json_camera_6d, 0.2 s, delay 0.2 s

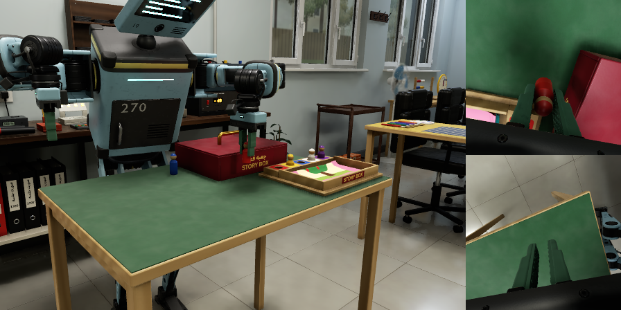R -461 -50 949, 0 97 23, -51 -20 83, 15. L 43 -12 1127, -2 97 23, -65 -18 74, 25. Base. Camera 343, 1 -97 -23
{"right": {"position": [-0.461, -0.050, 0.949], "rotation": [-0.859, 0.116, -0.498, -0.512, -0.204, 0.835], "gripper": 0.015}, "left": {"position": [0.043, -0.012, 1.127], "rotation": [-0.758, 0.138, -0.637, -0.652, -0.183, 0.736], "gripper": 0.025}, "base": [0.000, 0.000, 0.000]}

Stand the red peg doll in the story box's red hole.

{"right": {"position": [-0.461, -0.050, 0.949], "rotation": [-0.859, 0.116, -0.498, -0.512, -0.203, 0.835], "gripper": 0.015}, "left": {"position": [0.126, -0.013, 1.176], "rotation": [-0.758, 0.141, -0.637, -0.652, -0.184, 0.736], "gripper": 0.017}, "base": [0.000, 0.000, 0.000]}
